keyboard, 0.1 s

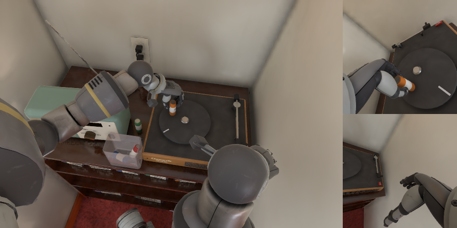R 160 449 163, 0 100 0, 81 0 59, 81, tips 13 -10 103, 18 89 104, 3 90 105, -11 90 102, -24 88 86. L 17 618 460, 0 100 0, -93 0 -36, 22, tips 12 -21 105, 17 -56 106, 3 -56 106, -11 -56 102, -23 -62 92. Camera 741, 2 83 56, 100 -2 0

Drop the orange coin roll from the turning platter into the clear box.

L> d25 w1 x8 thumb 0 3 0 index 0 -4 0 middle 0 2 0 little 0 3 0
